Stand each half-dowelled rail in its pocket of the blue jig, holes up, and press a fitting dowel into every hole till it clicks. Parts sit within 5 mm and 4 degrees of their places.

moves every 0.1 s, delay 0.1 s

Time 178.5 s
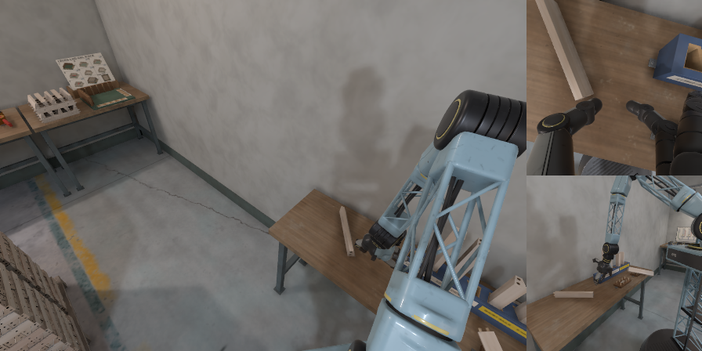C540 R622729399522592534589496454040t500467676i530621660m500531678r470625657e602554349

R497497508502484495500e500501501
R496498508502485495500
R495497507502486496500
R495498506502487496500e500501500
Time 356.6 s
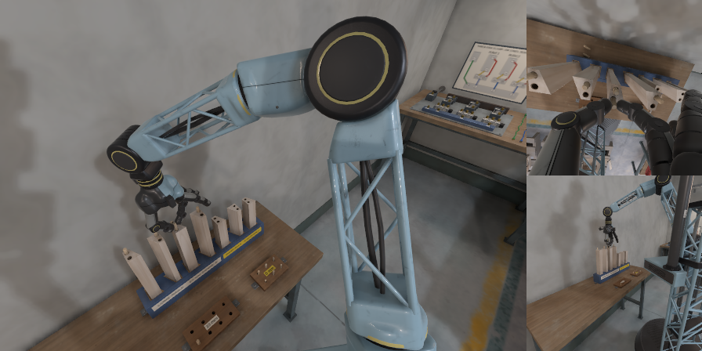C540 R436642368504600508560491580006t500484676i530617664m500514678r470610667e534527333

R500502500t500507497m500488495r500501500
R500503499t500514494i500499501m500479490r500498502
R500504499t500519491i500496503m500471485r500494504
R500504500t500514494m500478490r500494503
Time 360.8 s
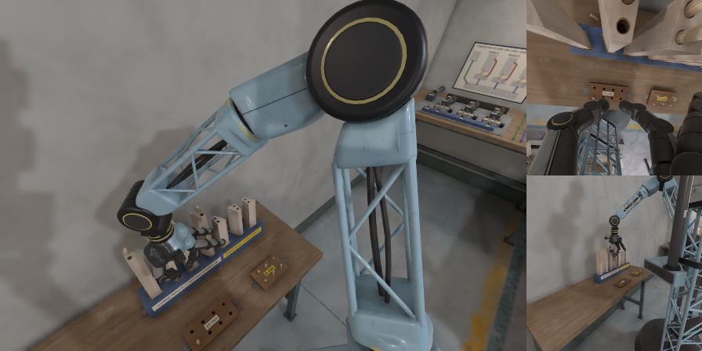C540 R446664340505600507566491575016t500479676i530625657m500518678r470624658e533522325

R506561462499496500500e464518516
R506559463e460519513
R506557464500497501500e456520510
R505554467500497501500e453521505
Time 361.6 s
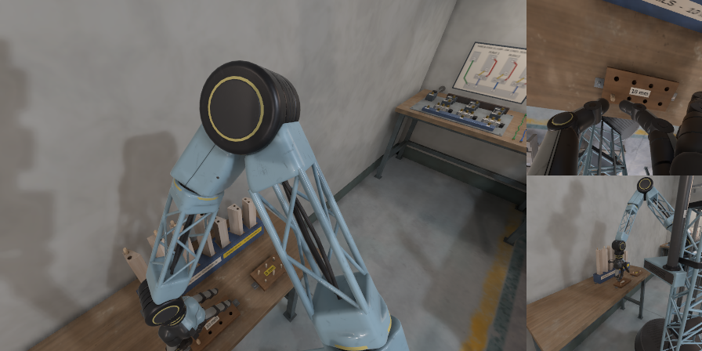C540 R451709314505600506560492579016t500479676i530624658m500519678r470623658e498538330

R503506498e490498487
R501502500e494497490
R502501500e495497491
hold
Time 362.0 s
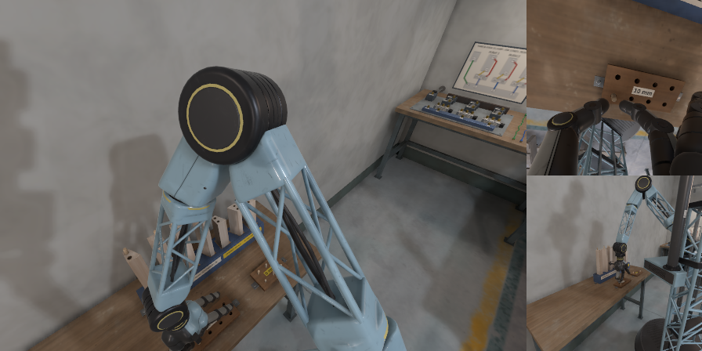C540 R452710313505600506560492579016t500479676i530624658m500519678r470623658e494537327

hold
hold
R500506500500499500500
R500512500e486504494
R500514500e482505490
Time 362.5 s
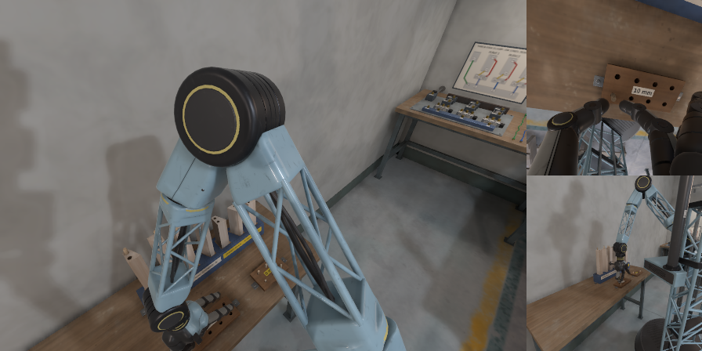C540 R452712313505600506560493580016t500479676i530624658m500519678r470623658e491538325

R500512500t500502500m500499500e483504489
R501508501501500501500t500506500m500495500e487502490
R500505501e491500491
R500502500t500506500m500495500e495499493
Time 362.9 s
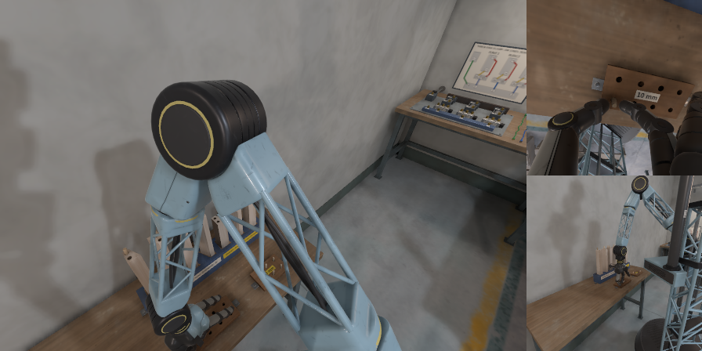C540 R452716313504600506560493580013t500481676i530624658m500518678r470623658e487539322

R500501500500500500500t500506500m500495500e498500496
Rt500502499m500497499r500501499e499500499
R501500500t500502499i500497502m500495498r500498502
Ri500495504m500495497r500496503
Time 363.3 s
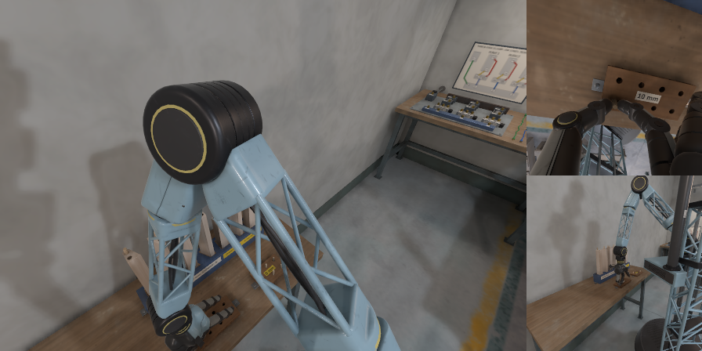C540 R452717313504600506560493580006t500485676i530624658m500515679r470623659e485539320

Rt500504499i500495504m500493498r500496503
Ri500498501r500497503
R500498500
R500496500e501496495
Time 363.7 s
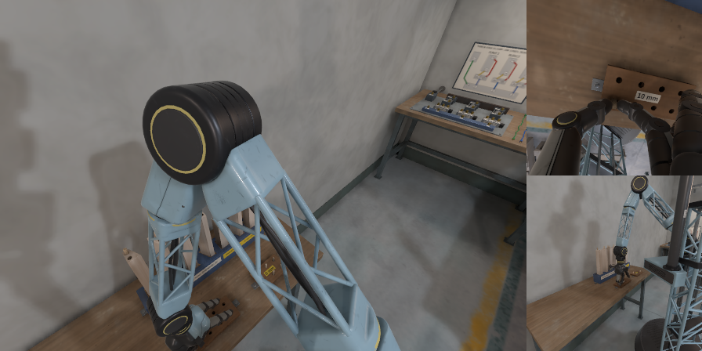C540 R452717313504600506560493580006t500485676i530614666m500514678r470615665e485539320

R500492500e504493492
R500487500t500504498i500505496r500499501e509490493
R500478502
R499469505
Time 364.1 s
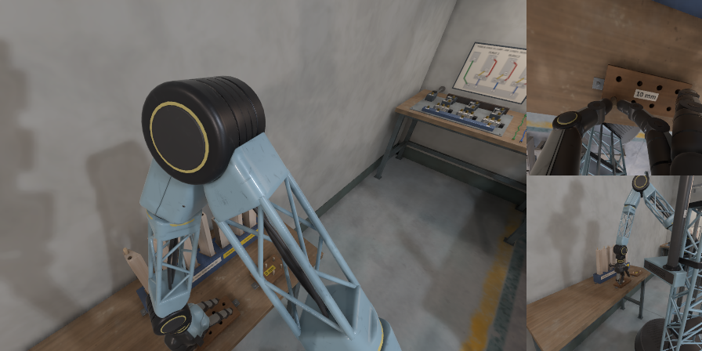C540 R452714313504600506560493580006t500485676i530612668m500514679r470617663e487536318

R496458513500501500500e537475492
R493450523e540472484
R490444530499502500500e541472479
R490441534
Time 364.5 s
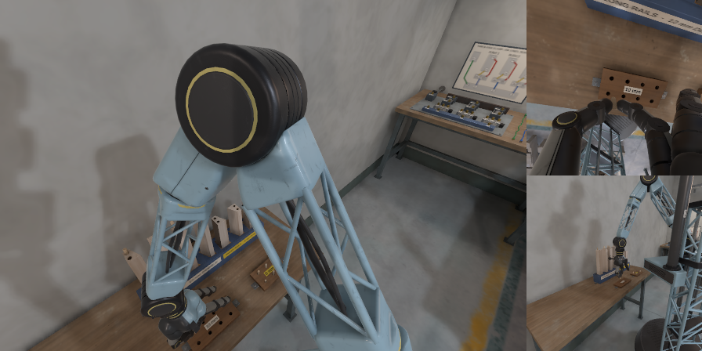C540 R451698318504600507560492579006t500485676i530613667m500514679r470616665e501527314

R489438536499502500500
R489438537500502499500
R488438538500502499500
R486439538500502499500
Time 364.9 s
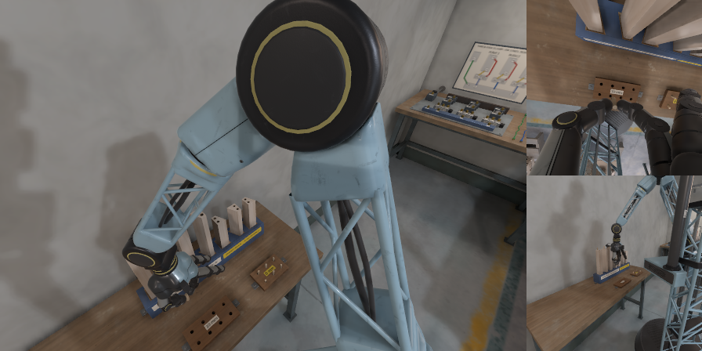C540 R446670334504600506563492577005t500485676i530613667m500514679r470616665e520516306

R483439538
R478442536
R469449535500498500500e499504512
R462458534499497500500
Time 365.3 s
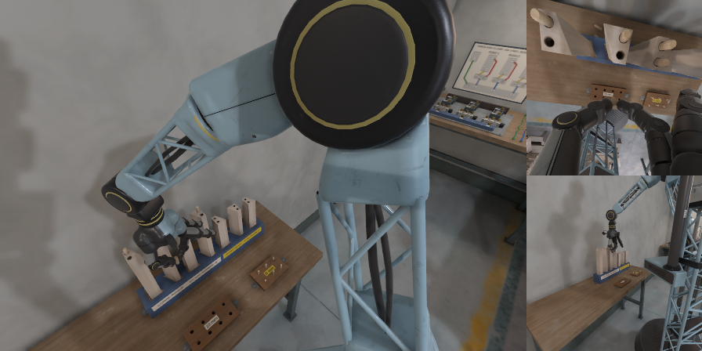C540 R439645348504600506564492577005t500485676i530613667m500514679r470616665e524515305

R464472529499497499500
R471484521500497499500
R484497511
R495506504
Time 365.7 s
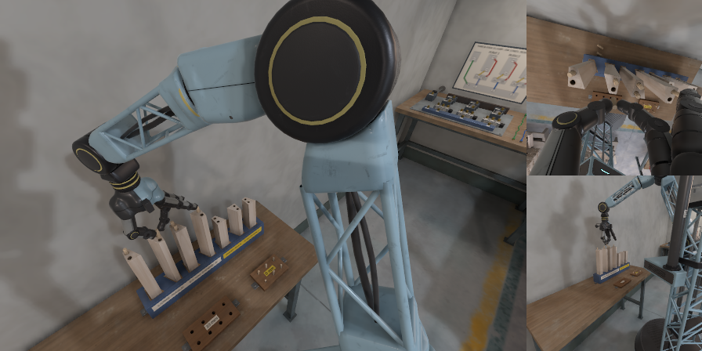C540 R426635359505600506560492580005t500485676i530613667m500514679r470616665e518519313

R502509500
R502505499
R501502500
R501501500
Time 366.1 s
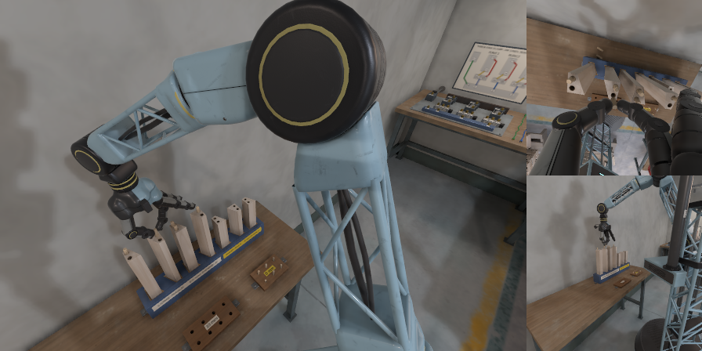C540 R426638359505600506560492580005t500485676i530613667m500514679r470616665e518520313

hold
hold
hold
R500504500501500501500
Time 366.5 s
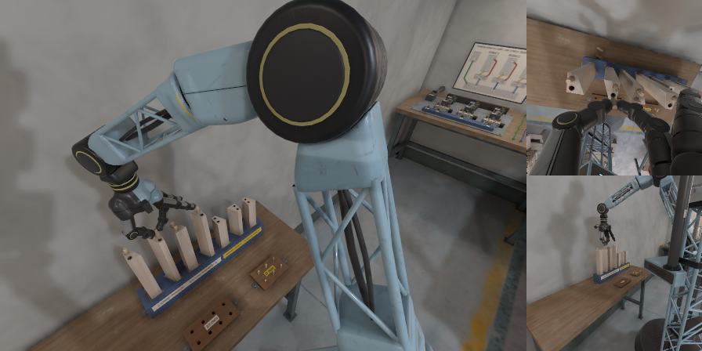C540 R426638359505600506560492580005t500485676i530613667m500514679r470616665e518520313

R500507500502500501500
R500508500502500501500
R500507500
R501507500
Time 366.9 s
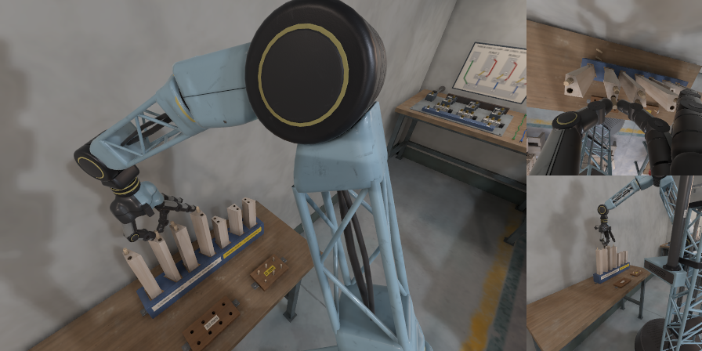C540 R426641359504600508560491579005t500485676i530613667m500514679r470616665e517520313

R502505499
R501504499
hold
hold
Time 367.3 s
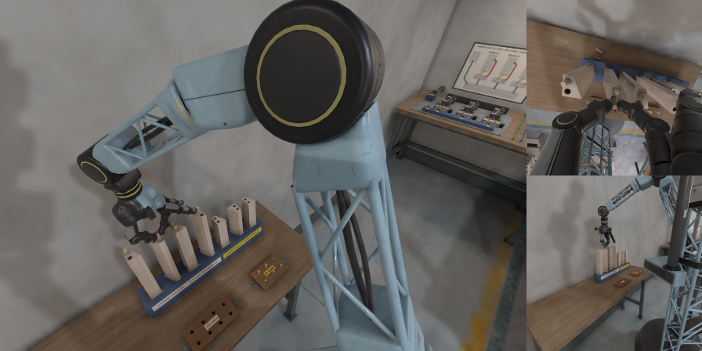C540 R426642359504600508560491579005t500485676i530613667m500514679r470616665e517520313

hold
R501501500
hold
hold
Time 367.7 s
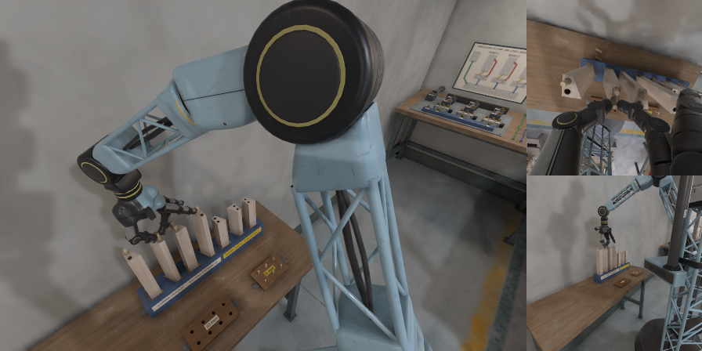C540 R426643359504600508560491579005t500485676i530613667m500514679r470616665e517520313

hold
R500502499t500505499m500490496r500501499
R500503499t500510496i500504497m500482491
R500505499t500517493i500502499m500473486r500498501
R501505500t500514494i500501500m500477489r500499501
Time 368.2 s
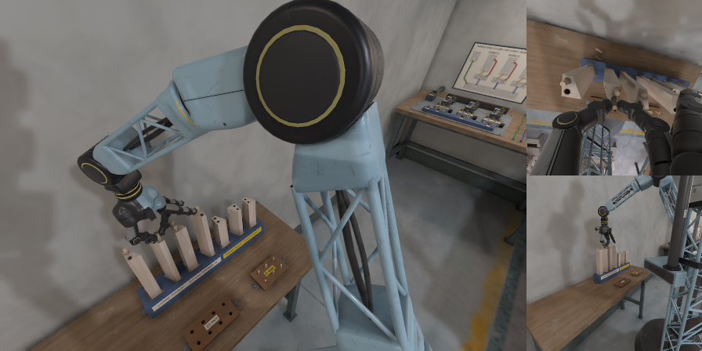C540 R426643359504600508560491579004t500485676i530613667m500513678r470615665e517520313

R501503500t500505499m500493498r500501499
R500500500t500499500i500499501m500501501r500504497
R500500500t500498500m500502501r500504497
hold
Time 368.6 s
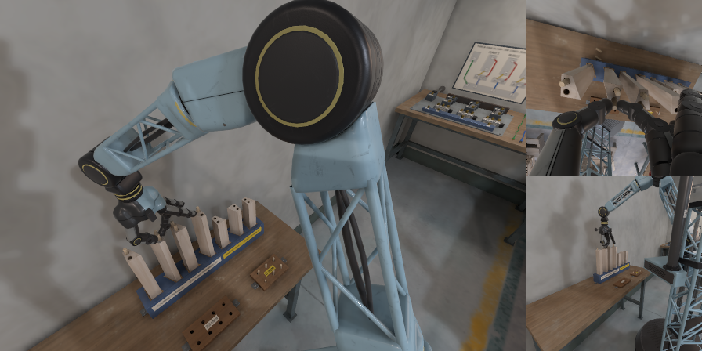C540 R426644359504600508560491579005t500485676i530613667m500514678r470611668e517520313

Rt500498500m500501500
Rt500497500m500503500
Rt500494500i500504497m500505499r500505496
R500498500t500496500i500508494m500503500r500507495
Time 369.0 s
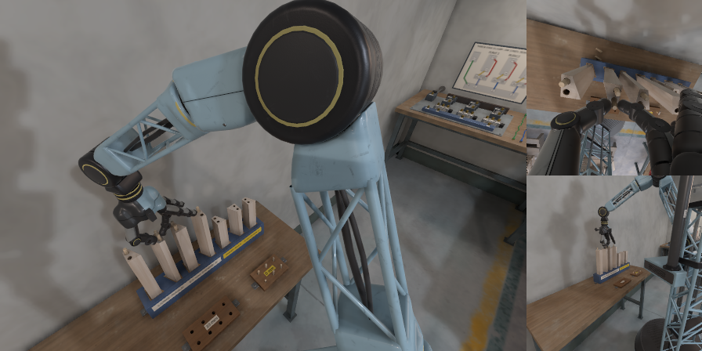C540 R426644359504600508560491579010t500483676i530613667m500516679r470613666e517520313

R500493500i500508493m500502500r500506495
R500488501499499500500t500504500i500509492m500496500r500509492
R500486501498499499500t500506500m500494500
R499489501498500499500
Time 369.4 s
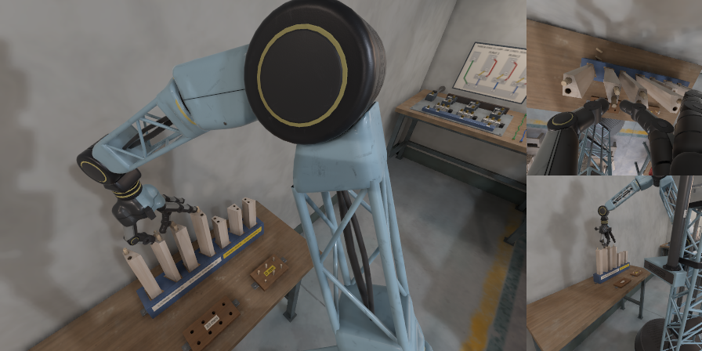C540 R426641359504600508560491580016t500479676i530618663m500519679r470620661e518520313

R499494500t500506500m500494500
Rt500506500m500494500
Rt500506500m500494500
R500501500t500503499i500503497m500496498
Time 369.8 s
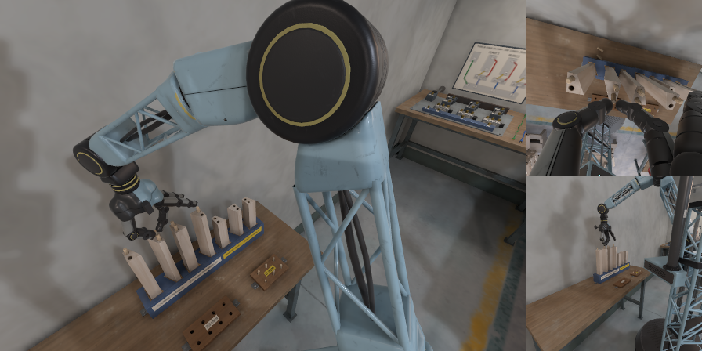C540 R426638359504600506560492580000t500487676i530621660m500511679r470625657e518520313

R500504500t500511495i500501499m500484492r500496503
R501507500t500519490i500497502m500471484r500493506
R501510500t500513494i500489508m500480491r500493506
R501511500t500508497i500488509m500487495r500492506
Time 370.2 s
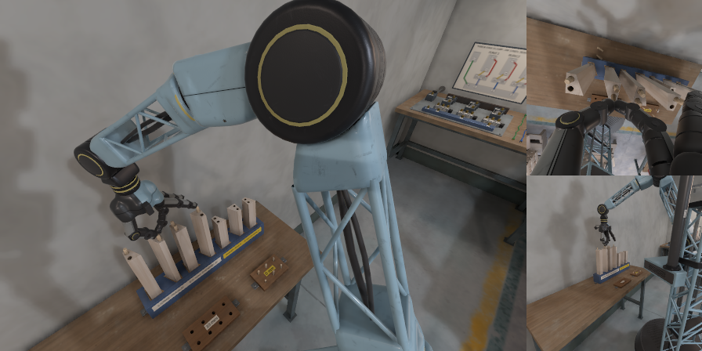C540 R426640359505600506560492580000t500490675i530617664m500507677r470620660e517520313

R501514500i500496503m500488495r500492506
R501516500t500505499i500506496m500493498r500492506
R501513500i500510493r500496503
Ri500510492m500492498r500501499
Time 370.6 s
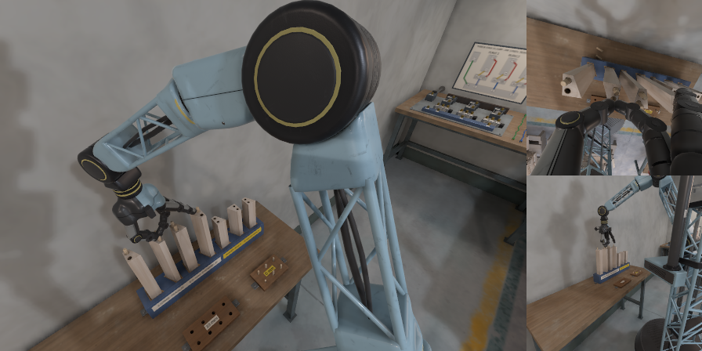C540 R426642359504600507560492580000t500491675i530610669m500508677r470612667e516520314

Rt500504499i500507494r500504497
Ri500505496r500505496
R501508500i500506495r500504497
R501500500i500506495
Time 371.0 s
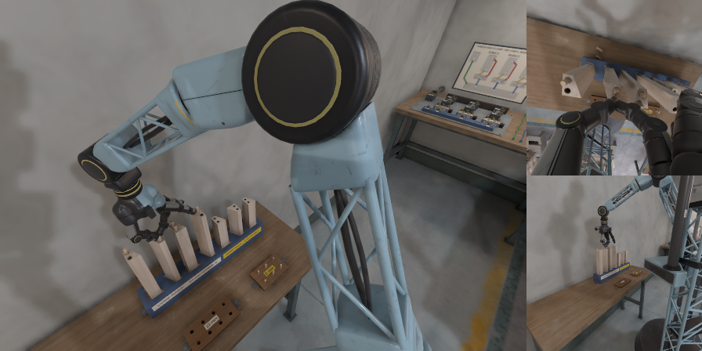C540 R426642359504600507560492580000t500491675i530614666m500509677r470614665e516520314

R502494499t500503499i500502498m500495499r500501500
R508492495499499500500t500501499i500499501m500499499r500499501
R520494491500497501500t500496500i500503497m500504500r500502498
R538503489500494501500t500493500i500506495m500507500r500505496e526486482
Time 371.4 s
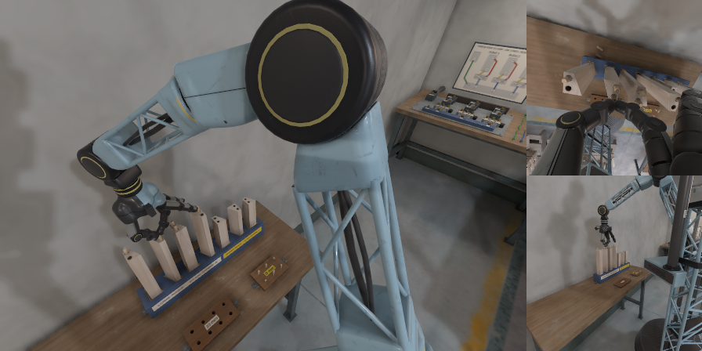C540 R428640357504600506559493580000t500490676i530614666m500510678r470616664e520518310

R552513490500491500500t500491500i500509493m500508500r500508494
R561526496500488500500i500509492m500506500r500506495
R562537501500485500500i500508493r500503497
R560546505499483500500r500502498
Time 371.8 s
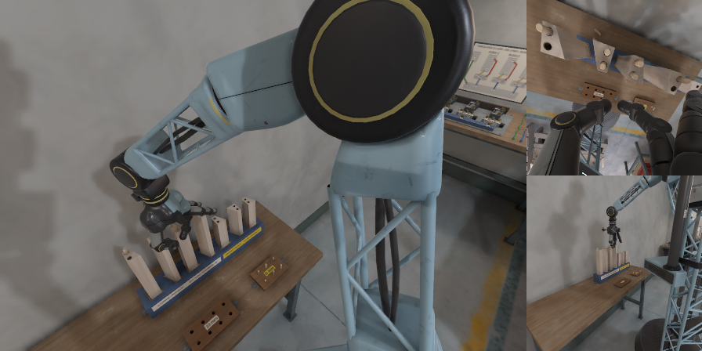C540 R449647355503600507547492588012t500482676i530621660m500517678r470622659e531513303

R556550507499481500500r500505496
R552554506500480500500
R550555505500479500500r500503497
R549557505500478500500e508513535
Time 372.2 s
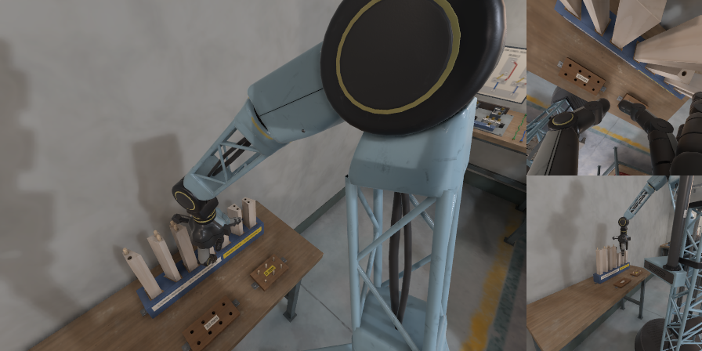C540 R469666357501600507525493597014t500481676i530625657m500517678r470624658e535514307

R549557506500478499500e507517540
R548558506501478500500e503520542
R546555506501479500500
R541550505501481500500
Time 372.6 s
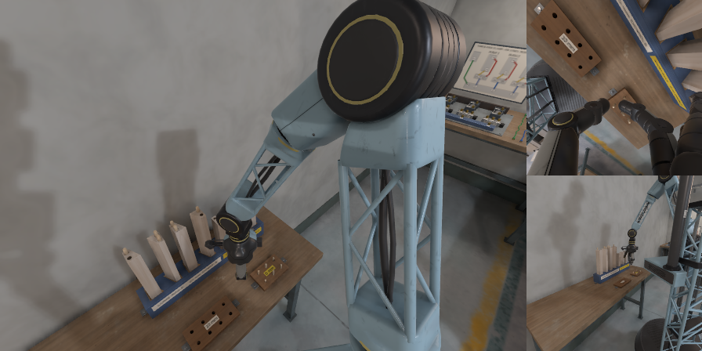C540 R491692360499600507490493599014t500480676i530625657m500518678r470625657e538523327

R534542505501484499500
R523531504501490499500
R514520505
R507510503
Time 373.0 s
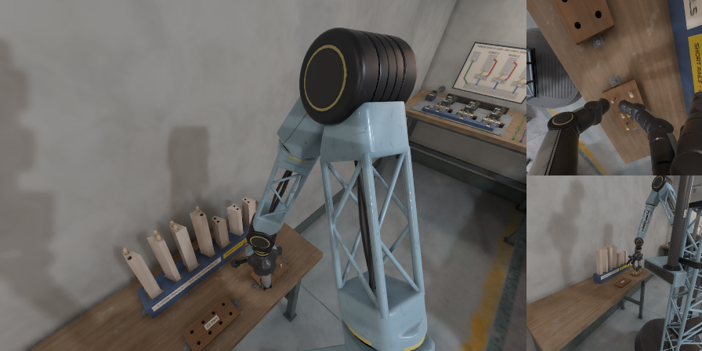C540 R503707361498600506471493596014t500480676i530625657m500518678r470625657e534529336

R503504502
R501502501
hold
hold
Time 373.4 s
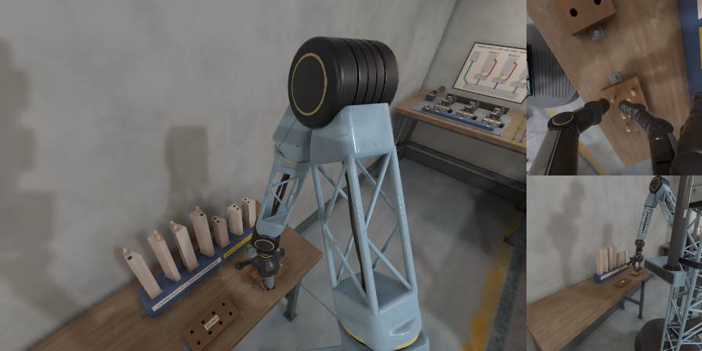C540 R505710362498600507471493595014t500480676i530625657m500518678r470625657e530530337

R500500500
hold
hold
R502505499
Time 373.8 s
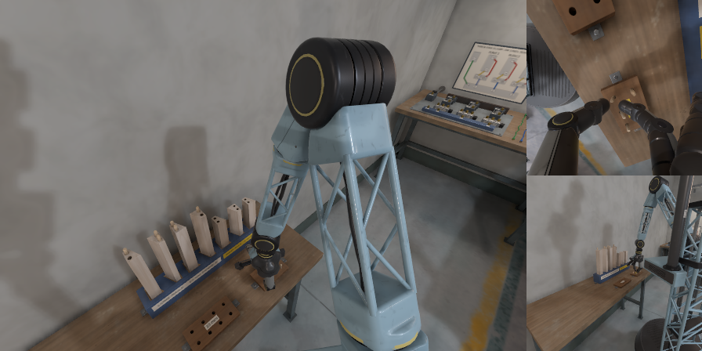C540 R505710362498600507471493595014t500480676i530625657m500518678r470625657e530530337

R503511498500499500500
R503515499
R502514500
R501512500
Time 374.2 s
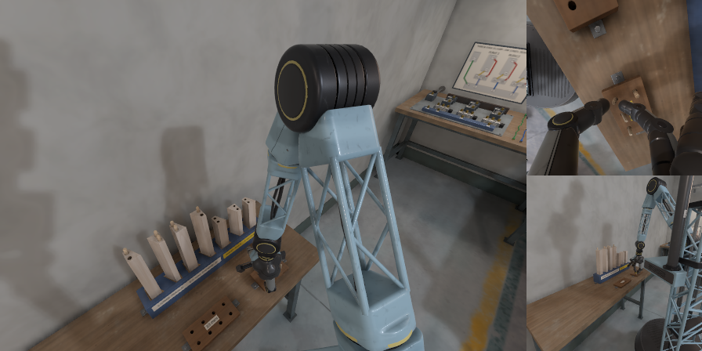C540 R506715362498600507470493595014t500480676i530625657m500518678r470625657e522534339

R500509500
hold
hold
Rt500498501
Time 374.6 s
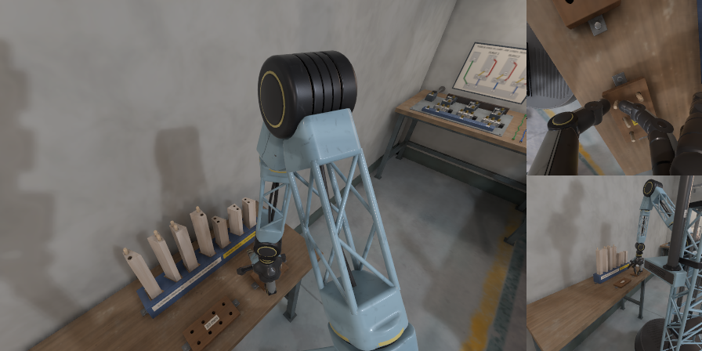C540 R506717362498600507470493595012t500482675i530625657m500518678r470625657e519535340

Rt500497502
R500502501501500499500t500499501m500499500
R500501502502500496500t500502501m500496500
R499500503504500492500
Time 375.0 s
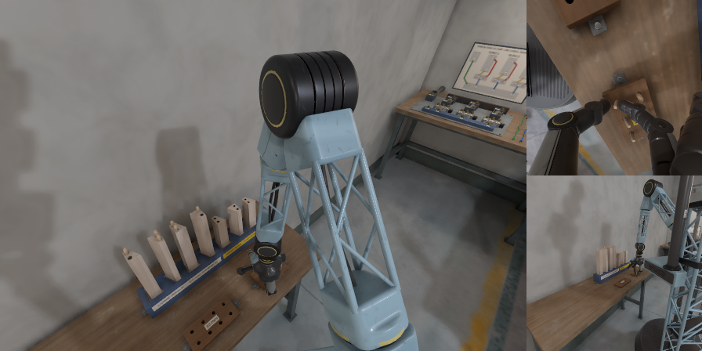C540 R506717362499600507470493595012t500482675i530625657m500517678r470625657e517535339

R499499503503500493500t500503501m500496500
R498500502502500496500t500503501m500501500
Rt500504500
R500500500t500504500
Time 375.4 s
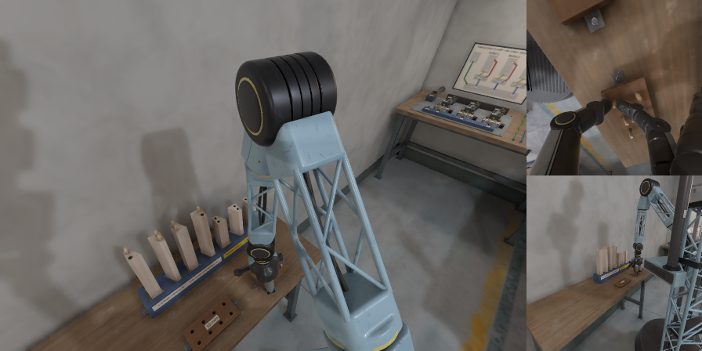C540 R506717362506599509470493595007t500485676i530625657m500515678r470625657e509535335

Rt500505500
hold
Rt500499500m500498499
R500499500t500501499i500497503m500494498r500496503
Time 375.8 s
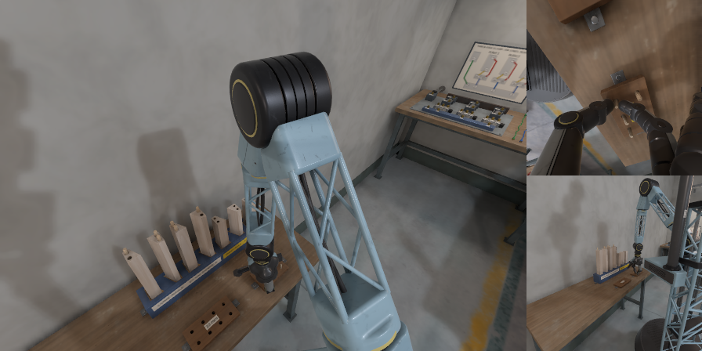C540 R506717362506599510470493595006t500489676i530625657m500517678r470625657e509535335

R500497500i500494505r500493506
R500492499t500502499i500494505r500493506
R499486498i500495504r500494505
R498475500i500495504r500492506
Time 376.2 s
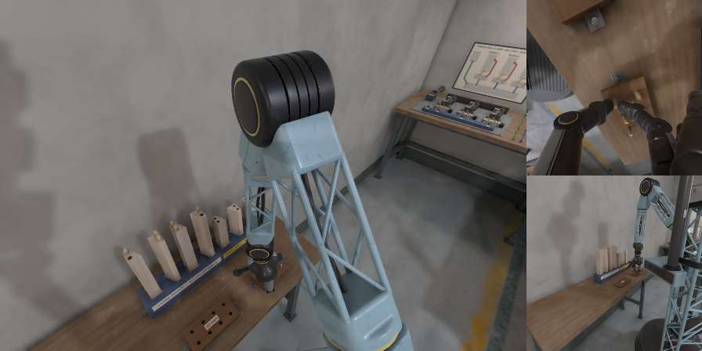C540 R506715362506599510470492595005t500488676i530619662m500515678r470618662e513532333

R496466503500501501500i500494504e544477485
R492457509e543474477
R486452513499502502500e535476472
R479446517498503502500i500497502r500498501e533477470
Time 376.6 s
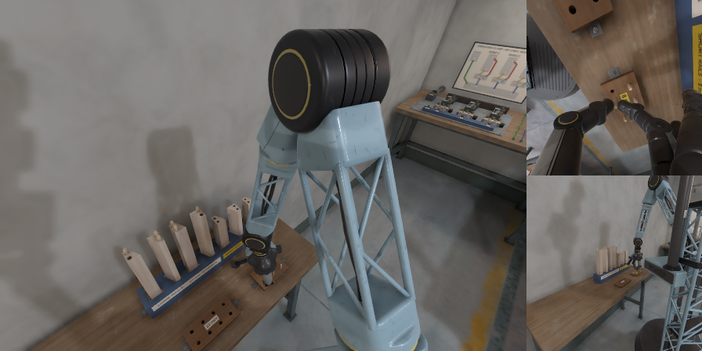C540 R503700364506599511471491595004t500488676i530613666m500515678r470612667e528522324

R476440521498503502500e528479467
R472437525499503503500
R466439527499502503500
R460446530499501502500
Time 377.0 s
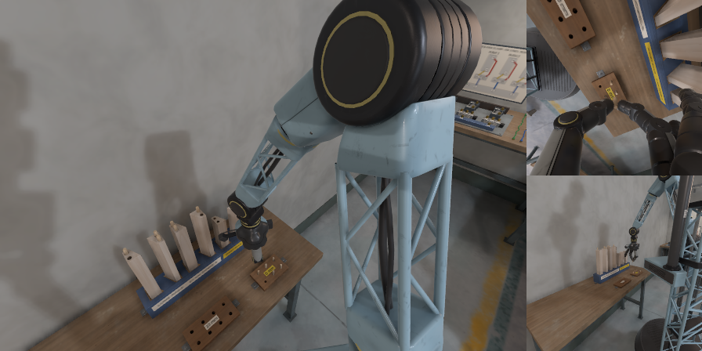C540 R495679371503599510475492596004t500488676i530611668m500515678r470610668e536516314

R453456533499500502500
R446467535499498502500
R441476537499497502500
R444484534499497502500
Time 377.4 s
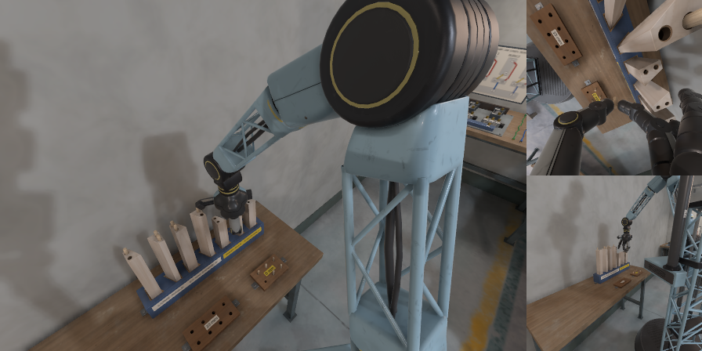C540 R474659385500600508474492596004t500488676i530610668m500515678r470610668e533518316

R455491527499497502500
R472499518
R490506511
R499510505
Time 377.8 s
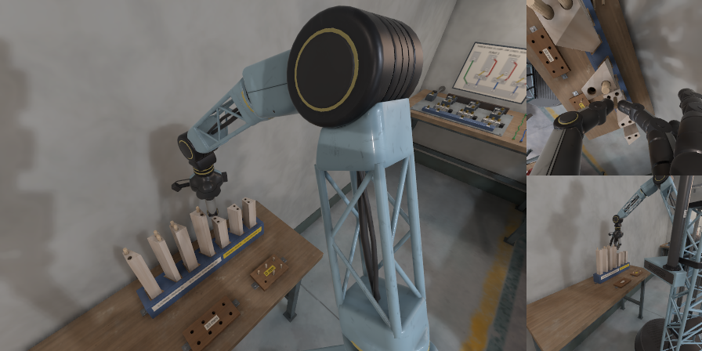C540 R458655395499600506471493596004t500488676i530610668m500515678r470610668e529522324

R503507502
R502504501
hold
R501501500
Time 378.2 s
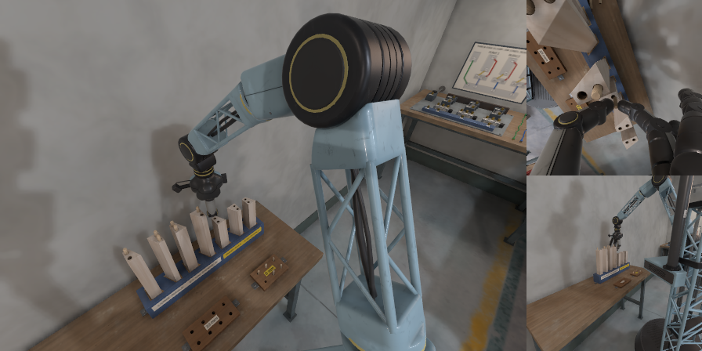C540 R458658396498600507471493596004t500488676i530610668m500515678r470610668e528524326

hold
hold
R500500500
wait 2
R500503500499499495500
R500505500498499492500
